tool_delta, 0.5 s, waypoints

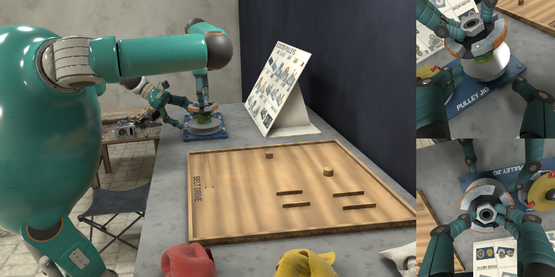R -42 318 1267, 0 100 0, 8 0 100, 30, tips 0 -24 145, 12 24 146, -12 23 147. L -105 381 1290, 78 59 -23, -45 28 -85, 79, tips 0 49 146, 12 -48 147, -12 -48 147. Base. Camera 441, -2 34 94, 100 7 0

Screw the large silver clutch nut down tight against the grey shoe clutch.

R500501500500500595485t500511497i500492498m500491498 L500500500501500500499t500500500i500500500m500500500 B500500500
